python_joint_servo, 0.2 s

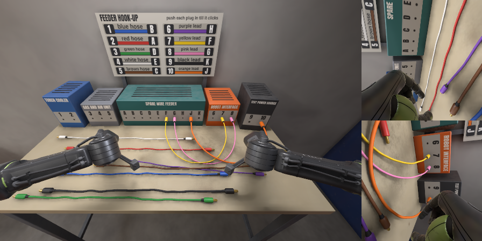R joints 71 56 -82 130 20 -104 41, 459 -309 90, 14 -70 -70, 99 15 4, 16, tips 15 25 124, 15 68 126, 7 43 74, -10 40 66, -21 39 59. L joints 65 56 -73 129 20 -108 38, 454 319 91, 7 70 -71, -100 8 -2, 16, tips 16 -25 124, 15 -68 125, 7 -44 74, -10 -40 66, -22 -39 59. Torso joints 395. Base. Camera 109 1 516, 79 1 -62, 1 -100 0
right.servo_j([1.247, 0.984, -1.433, 2.267, 0.355, -1.821, 0.717])
right.gripper.move(0.016)
right.move_thumb(0.015, 0.025, 0.124)
right.move_index(0.015, 0.068, 0.126)
right.move_middle(0.007, 0.043, 0.074)
right.move_ring(-0.010, 0.040, 0.066)
right.move_little(-0.021, 0.039, 0.059)
left.servo_j([1.135, 0.970, -1.277, 2.249, 0.356, -1.890, 0.660])
left.gripper.move(0.016)
left.move_thumb(0.016, -0.025, 0.124)
left.move_index(0.015, -0.068, 0.125)
left.move_middle(0.007, -0.044, 0.074)
left.move_ring(-0.010, -0.040, 0.066)
left.move_little(-0.022, -0.039, 0.059)
torso.move(0.395)
base.move(0.000, 0.000, 0.000)

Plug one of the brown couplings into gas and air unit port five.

right.servo_j([1.237, 0.923, -1.421, 2.247, 0.391, -1.928, 0.766])
right.gripper.move(0.015)
right.move_index(0.016, 0.069, 0.125)
right.move_middle(0.007, 0.043, 0.075)
right.move_little(-0.021, 0.040, 0.059)
left.servo_j([1.111, 1.009, -1.263, 2.245, 0.365, -1.923, 0.700])
left.gripper.move(0.015)
left.move_thumb(0.016, -0.026, 0.124)
left.move_little(-0.021, -0.039, 0.059)
